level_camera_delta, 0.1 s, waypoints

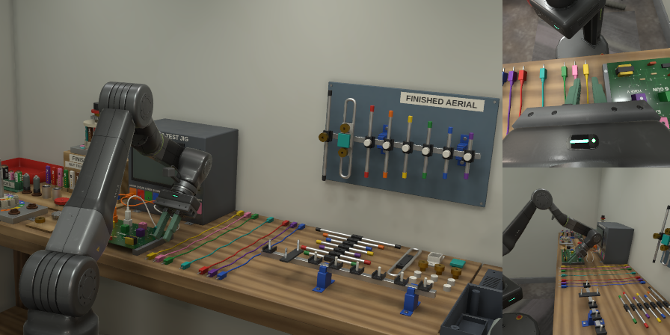R -208 593 1632, -33 74 -58, -87 0 50, 21. Base. Camera 644, 1 24 97, 100 -4 0

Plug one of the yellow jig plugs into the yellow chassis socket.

R493507489 B500500500
